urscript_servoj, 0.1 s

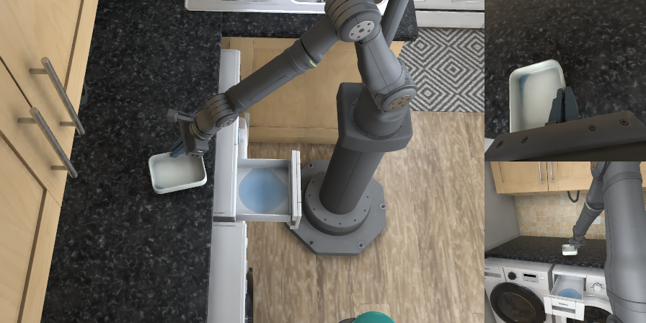R joints 71 32 93 -12 16 -165, 222 -612 56, 15 -61 -78, -97 -25 0, 4. Camera 918 -422 1427, -44 0 -90, -2 100 1
servoj([1.2326, 0.5594, 1.6314, -0.2040, 0.2834, -2.8804])
rq_move(247)

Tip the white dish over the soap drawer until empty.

servoj([1.2328, 0.6004, 1.6094, -0.2040, 0.2622, -2.8781])
rq_move(255)
